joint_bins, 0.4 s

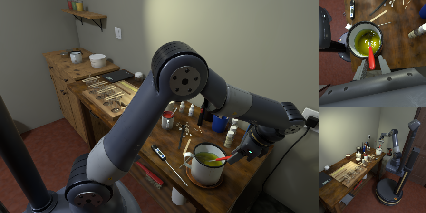R joints 35 39 70 16 86 -136, 469 -216 142, -5 37 -93, 99 13 0, 35. Torso joints 532. Base. Camera -37 -328 618, 61 58 -54, 71 -71 4

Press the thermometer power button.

124 114 120 127 145 141 82 128 128 128 128
